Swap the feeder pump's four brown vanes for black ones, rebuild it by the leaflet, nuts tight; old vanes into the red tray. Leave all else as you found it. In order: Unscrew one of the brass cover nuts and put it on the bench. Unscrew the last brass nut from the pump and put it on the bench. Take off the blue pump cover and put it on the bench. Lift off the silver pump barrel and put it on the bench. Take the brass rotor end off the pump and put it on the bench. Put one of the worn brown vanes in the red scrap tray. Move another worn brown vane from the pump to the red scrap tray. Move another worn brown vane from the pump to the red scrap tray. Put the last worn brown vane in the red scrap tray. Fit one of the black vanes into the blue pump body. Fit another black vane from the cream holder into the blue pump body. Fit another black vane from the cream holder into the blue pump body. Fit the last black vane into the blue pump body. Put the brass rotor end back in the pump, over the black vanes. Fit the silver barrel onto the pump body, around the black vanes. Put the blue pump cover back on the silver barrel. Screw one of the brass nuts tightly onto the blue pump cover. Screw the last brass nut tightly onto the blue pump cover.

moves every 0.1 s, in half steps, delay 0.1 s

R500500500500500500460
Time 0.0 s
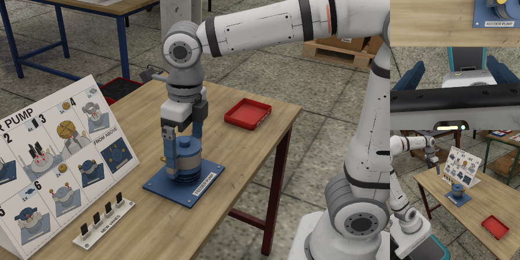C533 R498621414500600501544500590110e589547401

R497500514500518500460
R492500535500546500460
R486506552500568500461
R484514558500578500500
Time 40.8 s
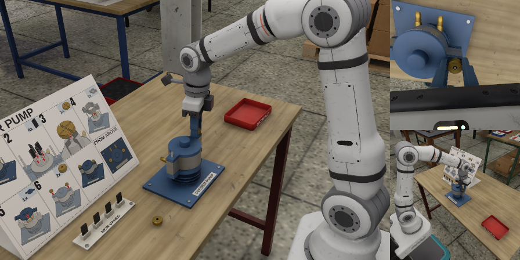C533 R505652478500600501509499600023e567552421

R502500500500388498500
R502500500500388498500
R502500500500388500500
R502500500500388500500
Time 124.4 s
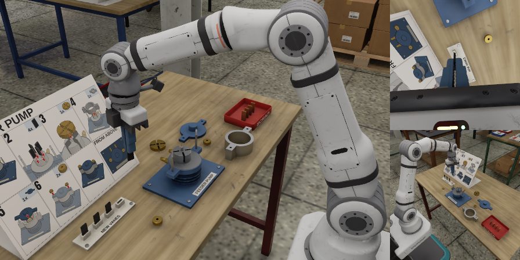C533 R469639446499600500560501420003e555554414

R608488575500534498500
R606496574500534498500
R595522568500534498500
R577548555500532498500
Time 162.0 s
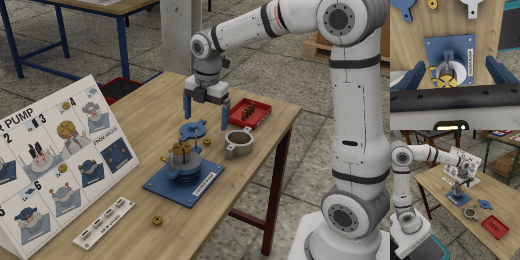C533 R517646484500600500586501449110e573550420

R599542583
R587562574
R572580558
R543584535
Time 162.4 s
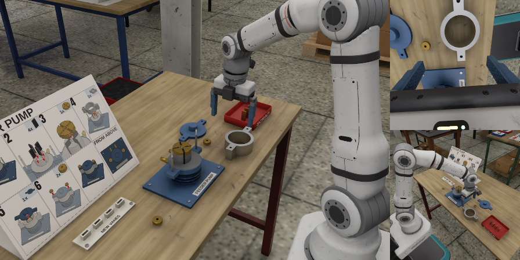C533 R536656500500600500586501449110e575553430

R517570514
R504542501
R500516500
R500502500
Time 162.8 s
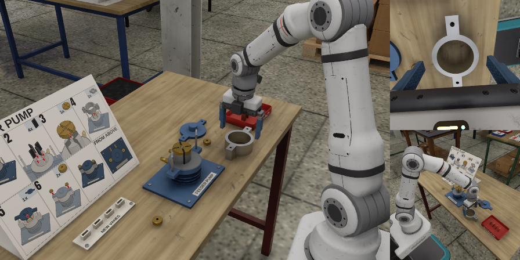C533 R540668503500600501586500449110e573555435

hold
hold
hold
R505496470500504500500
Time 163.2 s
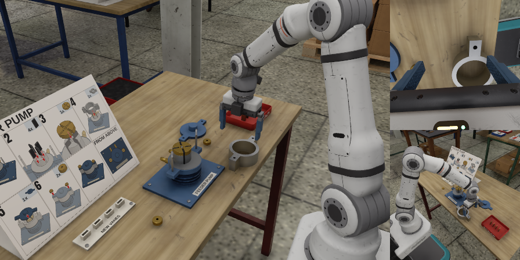C533 R540668503500600501586500449110e573555435

R511494443500506500500
R514508433500506500500
R511530447500506500500
R503544470
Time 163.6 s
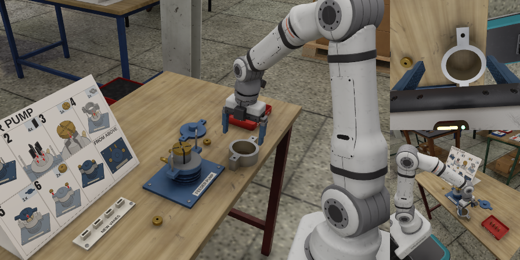C533 R542669493500600501584501446110e575552428

R501542488
R500530498
R501516502
hold
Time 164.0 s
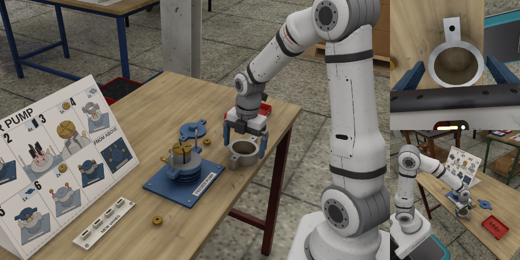C533 R542677490500600501583500445110e573553431

hold
R500500500500500500460
R500500500500500500460
R500500500500500500460
hold
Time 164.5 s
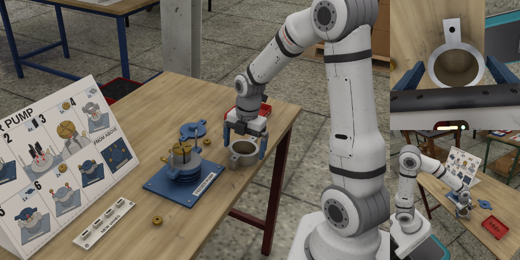C533 R542677490500600501583500445105e573553431

R500500500500500500460
R500500500500500500460
R500500500500500500490
R500500500500500500490
R500500500500500500490
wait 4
R500472500
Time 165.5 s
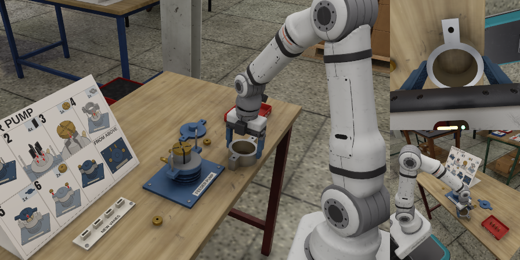C533 R542677490500600501583500445092e573553431

R498440500
R498406501
R496388499500498500500
R483382494
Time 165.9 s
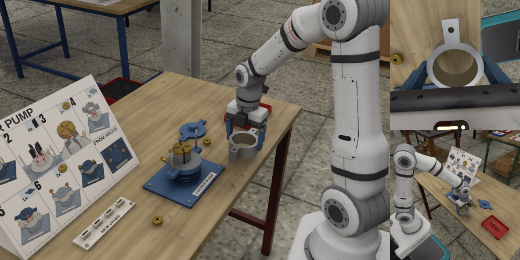C533 R542664490500600501583500445092e578550422

R465390481500498500500
R438414465500498500500
R415438453
R402456444498498501500
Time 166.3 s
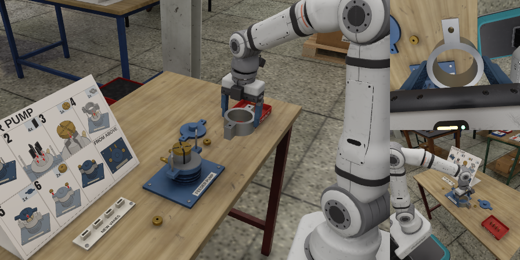C533 R533644485501600501584500446092e580548414

R397464441498496501500
R397468441
R396472443
R402486444500498500500
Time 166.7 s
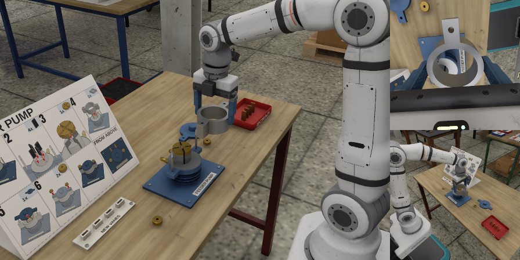C533 R512637473500600500585500447092e575549413

R413502451
R442522468
R473534485
R495526497
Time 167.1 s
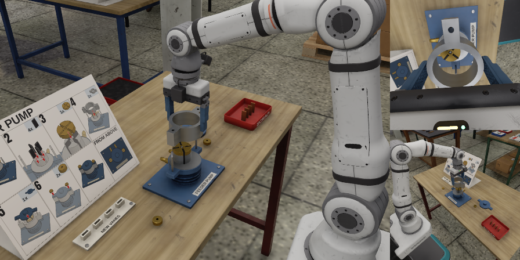C533 R497639465501600501585500448092e569550415

hold
hold
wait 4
R502500500
R503504503
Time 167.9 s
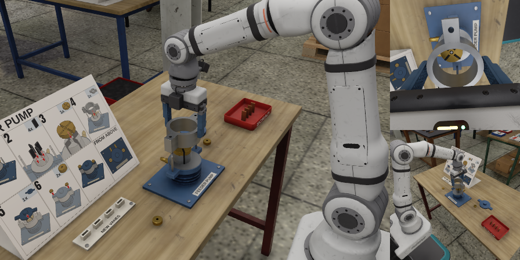C533 R497641465500600501585500448092e568551415

R503508503
R502508500
R500508500
R500506500
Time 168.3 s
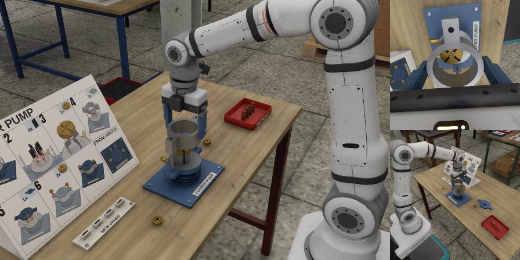C533 R497643465500600500585500448092e568551416

hold
hold
hold
R500510498
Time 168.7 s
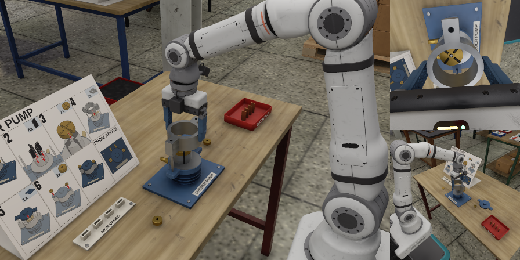C533 R497644465500600500585500448092e567551416

R500524498
R500528500
R500522500
R502514500
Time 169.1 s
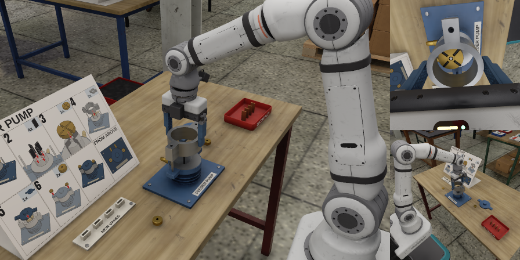C533 R497649465500600500586500448092e566551417

R502512500
hold
hold
hold
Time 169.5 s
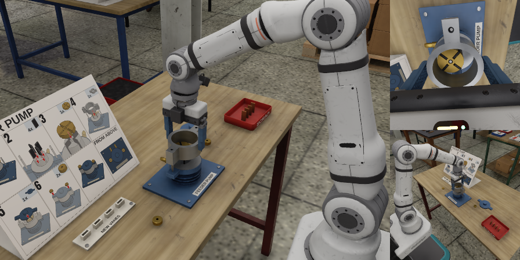C533 R497651465500600500585500448092e565552418

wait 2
R500512498
R500528498
R500536500
R500530500
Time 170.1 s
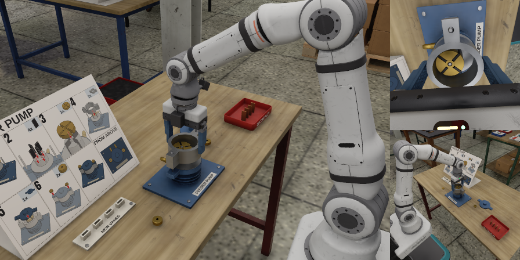C533 R497656465500600500586500448092e563552419

R502522499
R500512498
R500502500
R500502500500500500518
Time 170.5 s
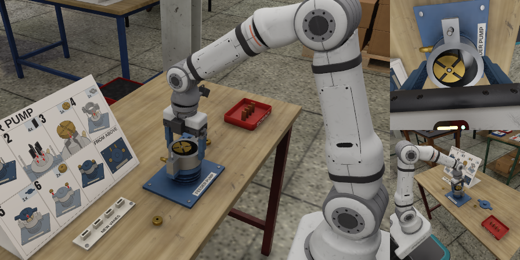C533 R497659465500600501585500448092e562553420

hold
hold
hold
hold
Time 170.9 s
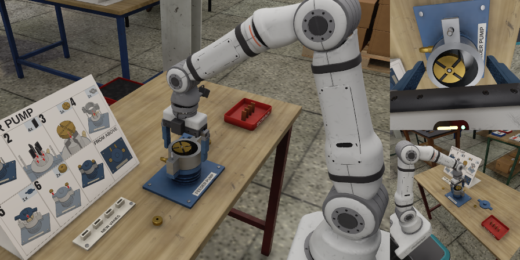C533 R497660465500600501585500448110e562553420

hold
R500476500500498500500
R500448502500494500460
R502420511500476500460
R502414525500454500460
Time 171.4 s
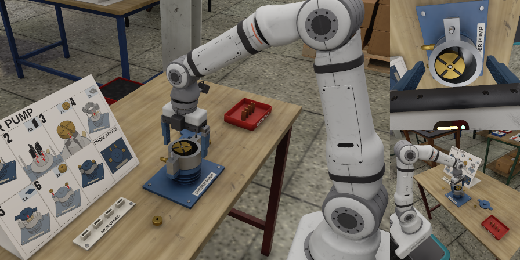C533 R497653465500600501587500451110e565552418

R505444565500438500500
R509486601500434500460
R510520624498432500460
R510534624500430500462
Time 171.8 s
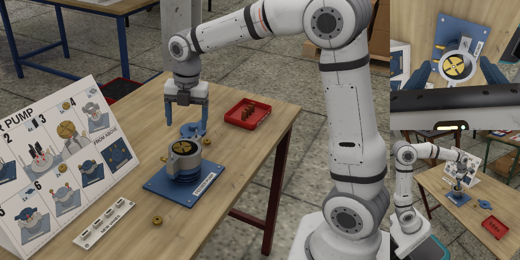C533 R499644480500600500600500492077e563554425

R512540622502430500500
R512542624502430500500
R512544624502430500500
R511548620502430500500
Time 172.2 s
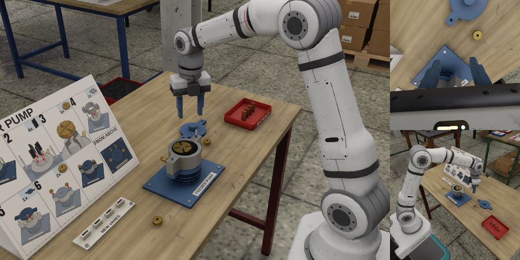C533 R501652505500600500591500541044e557562441

R509562607502432500500
R508576588502434500500
R505578557502446500500
R502564525502460500500
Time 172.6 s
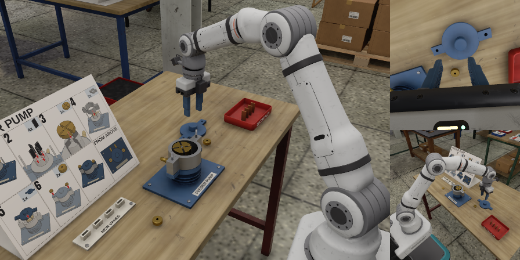C533 R503665526500600500563501578044e552573456

R501538506502478500500
hold
hold
hold
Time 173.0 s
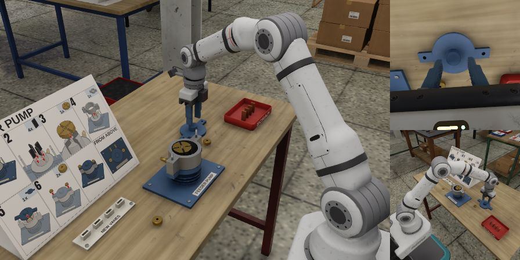C533 R503671528499600500551500586044e551575457

R497516497
R497532495500502498500
R497538495
R499530498
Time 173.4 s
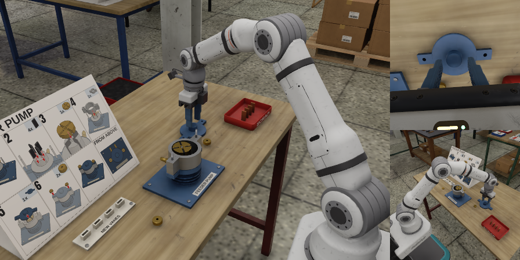C533 R503676527500600500552499585044e550576458

R500516498
R500508500
hold
hold
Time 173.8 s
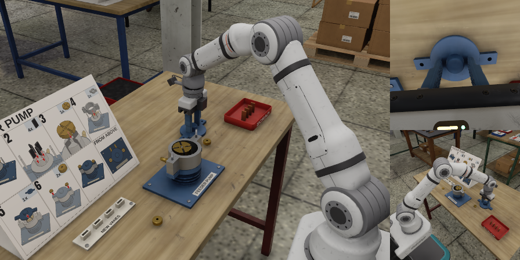C533 R503679527500600500552499585044e549577459

R500500500500500500460
R500500500500500500460
R500500500500500500460
hold
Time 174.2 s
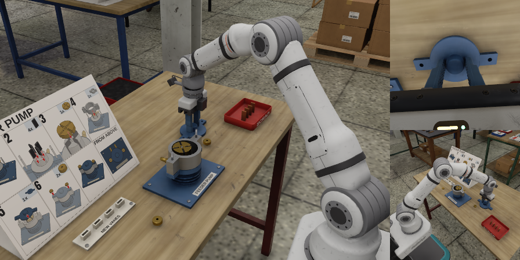C533 R503679527500600500552499585031e549577459

hold
hold
R500466500
R500430500
R500392500
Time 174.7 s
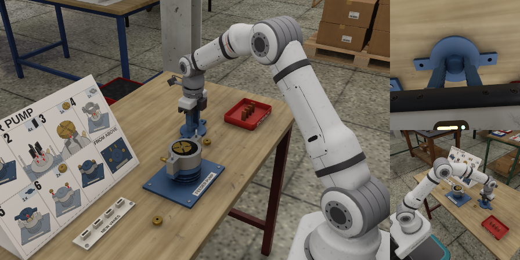C533 R503675527500600500552499585030e550575457

R499376494
R497378470
R492392437
R491424401
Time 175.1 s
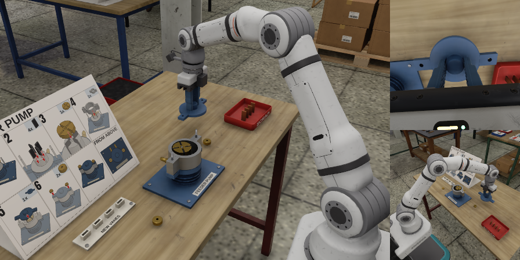C533 R502652523500600501552499585030e555566448

R489448380
R490466370
R488468368
R488470368
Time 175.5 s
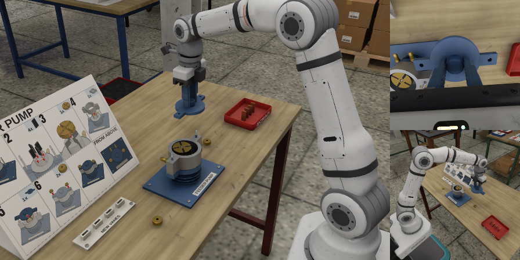C533 R500642499500600501552499585030e561556431

R488472368
R489486372
R490502385
R494524422
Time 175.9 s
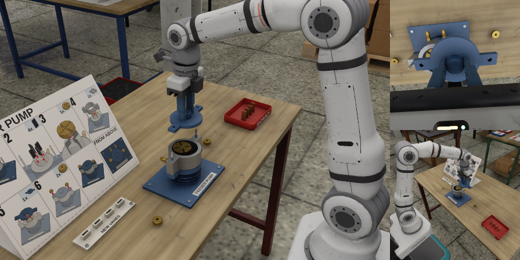C533 R497638472500600501552499585030e568551417

R497536462
R498528489
R499512498
hold
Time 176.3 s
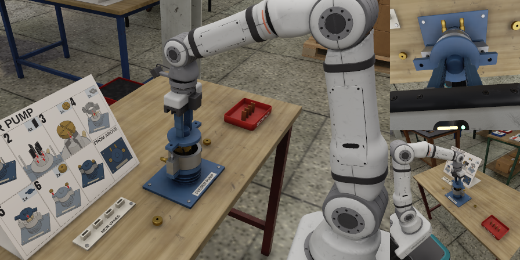C533 R496643465500600500552499585030e568551416

hold
R500498500
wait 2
R502502500
R502506499
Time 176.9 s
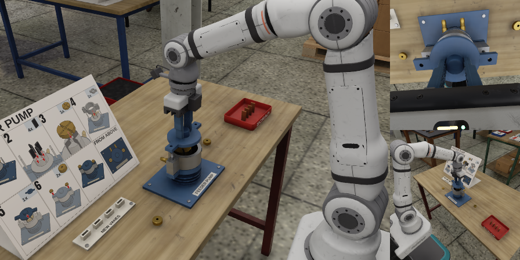C533 R496644465500600500552500585030e568551416

R502508499
R500508500
R500510500
R500508500
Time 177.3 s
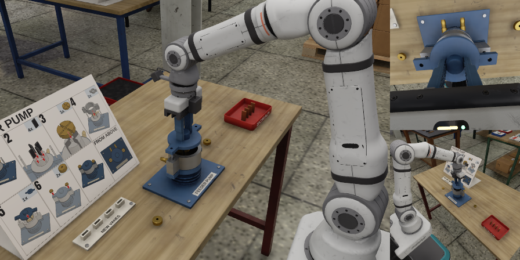C533 R497646465500600500552500585030e567551416

R500504500
hold
hold
R502514500
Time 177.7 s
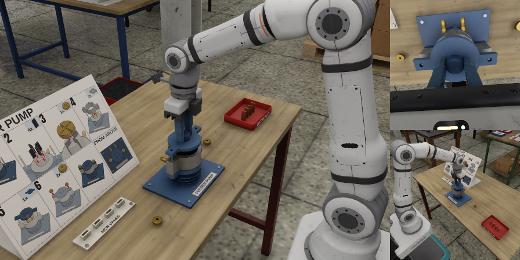C533 R497647465500600500552500585030e567551416

R502530500
R500528500
R500516500
hold
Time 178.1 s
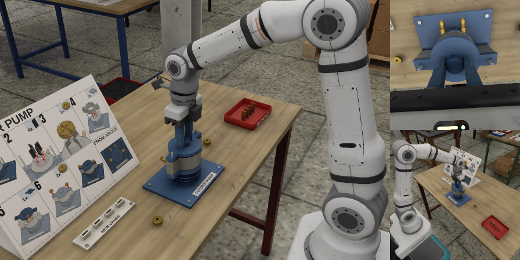C533 R497652465500600500552500585030e565552417

R500502500500500500514
hold
hold
hold
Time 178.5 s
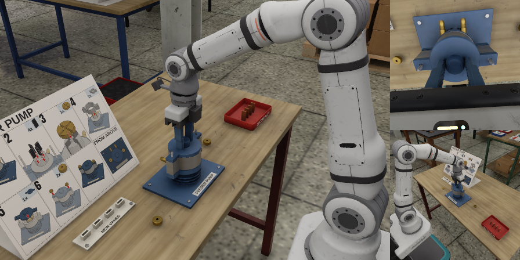C533 R497652465500600500552500585044e565552418

hold
hold
R500472498500492500500
R497446493500478500494
R489438469502452500500
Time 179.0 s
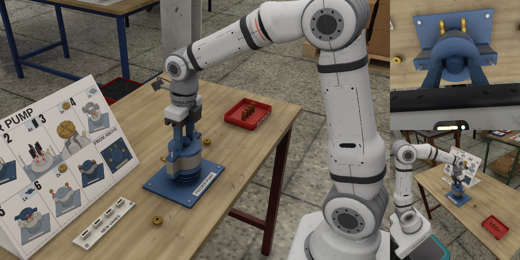C533 R497648464500600500549500587044e567551416

R477454439500428500500
R468482416500414500500
R466506410500412500500
R464522407500412500500
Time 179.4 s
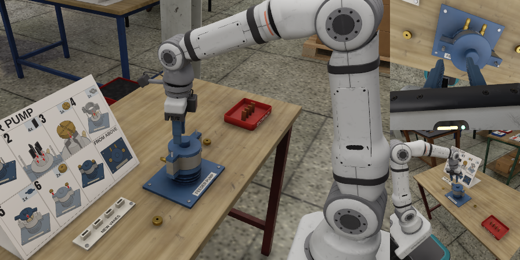C533 R492641452500600501500499600038e569550411

R465526405498412500500
R464532407498412500500
R468538410498412500500
R471554421500412500500
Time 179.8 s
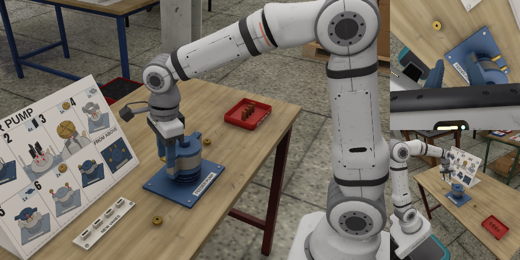C533 R484647432500600501441499581038e564551407

R476570437500412500500
R486586462498412500500
R494594482498414500500
R501588496498424501500
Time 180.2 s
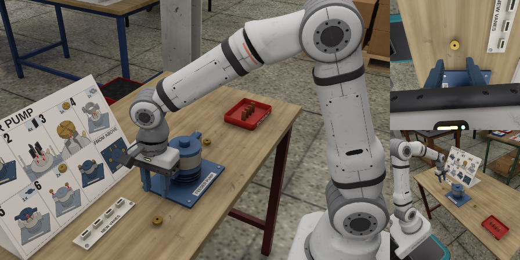C533 R480662421501600501405500530038e555554407

R500570500500438502500
R501540502500464502500
R500514500500486500500
hold
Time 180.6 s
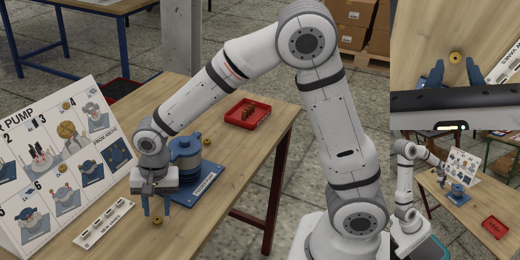C533 R480675421500600501400500494038e549556408

hold
R500516500
R500530500
R500534500
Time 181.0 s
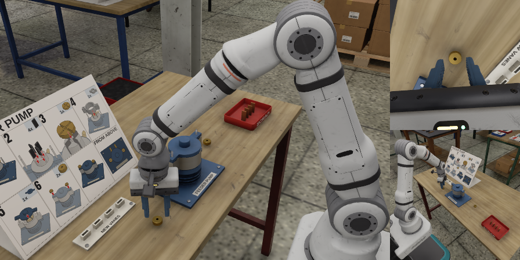C533 R480677421500600501400500494038e547557408

R500526500
R500516500
R500508500
R500502500
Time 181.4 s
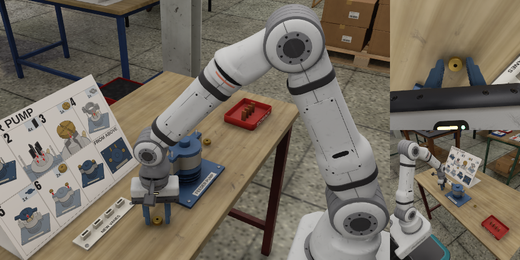C533 R480682421500600501400500494038e545558408

hold
R500500500500500500462
hold
hold
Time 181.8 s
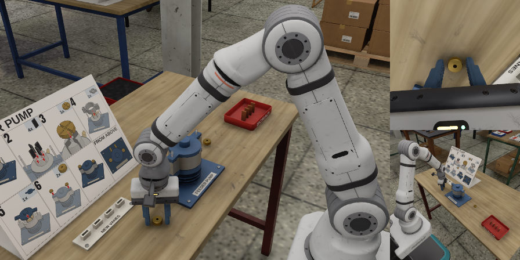C533 R480682421500600501400500494031e545558409

hold
hold
hold
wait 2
R500474500500492500500
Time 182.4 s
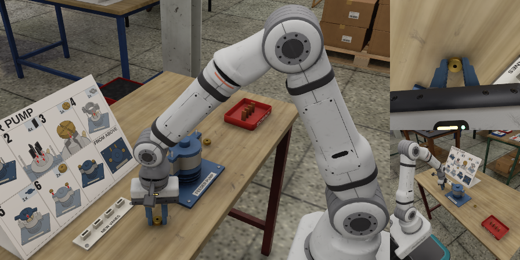C533 R480682421500600501400500494024e545558409

R500444500500482500500
R500414502500468502500
R502400509500458500500
R508396529500454500500
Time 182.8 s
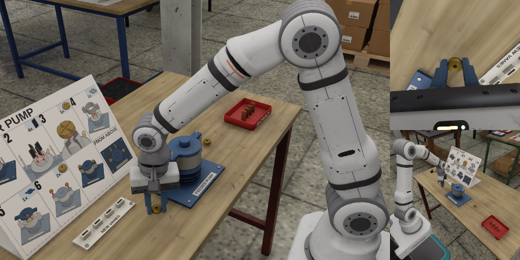C533 R480667422499600501404500473024e554554407

R515402551500454500500
R520414571500452500500
R523426584500452498500
R526436588500454498500
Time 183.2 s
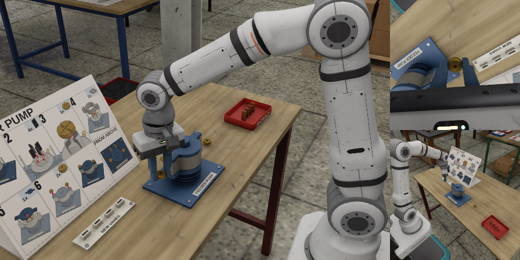C533 R484648435499600501418500443024e564551409

R524444588500456500500
R522460573500464500500
R516478555502472500500
R508492529502484499500
